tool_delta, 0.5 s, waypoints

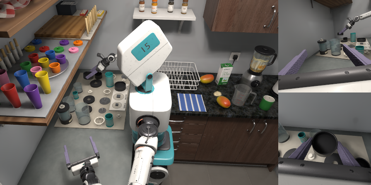R -411 958 1384, -79 61 -6, 2 13 99, 85. L -321 918 660, -43 0 90, 90 0 43, 128. Base. Camera 1105, 1 64 77, 100 -1 0

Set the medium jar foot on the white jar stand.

R453343426560498472494 L500500500 B500500500
